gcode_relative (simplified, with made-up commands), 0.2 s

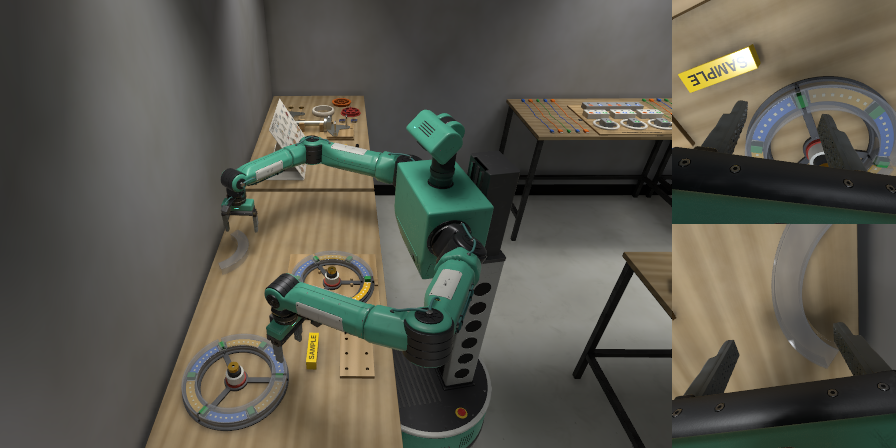R 707 -260 120, 0 0 -100, 97 -23 0, 98. L 578 337 128, 0 0 -100, 66 75 0, 73. Base. Camera 577 1145 1104, -13 -80 -58, -99 17 -1

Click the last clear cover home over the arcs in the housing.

T1 G91 G1 X3.3 Y-4.7 Z0.8
